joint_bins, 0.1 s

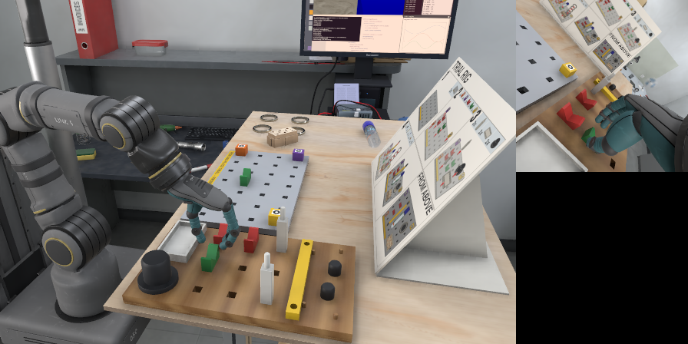R joints 5 -25 -13 113 7 56 -21, 381 -81 54, 0 1 -100, 100 0 0, 26, tips 12 20 105, 18 58 105, 4 58 105. Torso joints 509. Base. Camera 576 -591 438, -21 87 -44, 97 23 -1

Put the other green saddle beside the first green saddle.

128 128 128 130 128 126 128 84 128 128 128 128 128 128 128 128 128 128 128 128 128
